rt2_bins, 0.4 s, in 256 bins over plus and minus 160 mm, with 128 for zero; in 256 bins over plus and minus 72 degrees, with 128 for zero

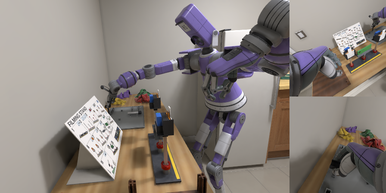R 653 -466 913, 34 -17 -93, -43 -90 1, 25, tips 15 26 124, 24 65 126, 6 66 125, -10 40 66. L 533 452 1160, -13 -22 -97, -86 51 0, 13, tips 15 -33 124, 24 -60 126, 6 -61 125, -10 -40 66. Base. Camera 914 755 1283, -42 -87 -25, -89 45 -6

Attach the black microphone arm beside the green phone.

0 128 128 128 128 128 128 232 129 136 126 127 125 127 128 127 127 128 128 126 128 128 128 128 128 128 222 128 128 128 128 128 128 128 128 128 128 128 128 128 128 128
